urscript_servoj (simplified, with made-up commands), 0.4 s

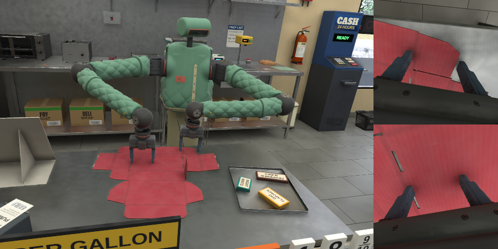R joints 94 39 -104 93 92 -78 48, 842 -181 815, 0 0 -100, -10 100 0, 82. L joints 81 35 -88 111 82 -86 82, 697 33 815, 1 -6 -100, -11 99 -6, 82. Torso joints 562. Base. Camera 1923 1 1445, -93 1 -38, -2 100 6
right: servoj([1.6389, 0.6726, -1.8232, 1.6175, 1.6104, -1.3565, 0.8361])
right: rq_move(64)
left: servoj([1.4071, 0.6070, -1.5358, 1.9312, 1.4232, -1.5030, 1.4284])
left: rq_move(65)
set_torso([0.562])
set_base([0.000, 0.000, 0.0000])

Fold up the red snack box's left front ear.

right: servoj([1.6231, 0.6690, -1.8288, 1.6092, 1.6022, -1.3386, 0.8310])
right: rq_move(65)
left: servoj([1.4029, 0.5846, -1.5361, 1.9165, 1.4184, -1.5017, 1.4353])
set_torso([0.560])
set_base([0.000, 0.000, 0.0003])
